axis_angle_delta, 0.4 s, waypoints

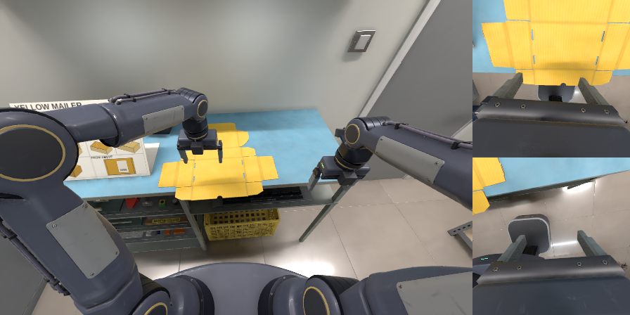R 356 -286 132, 3 0 -100, 1 -100 0, 101. L 464 114 136, 4 0 -100, 1 -100 0, 109. Base. Head 0 49. Camera 50 -1 617, 66 0 -75, 0 -100 0

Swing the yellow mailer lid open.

right position: 8.0 5.1 0.7; rotation: 0.00 -0.93 0.38 4.4; gripper: 3.2
left position: 6.2 8.2 0.4; rotation: 0.05 -0.97 0.26 7.3; gripper: 4.0
base: 0.0 0.0 0.0
head: -0.1 0.0
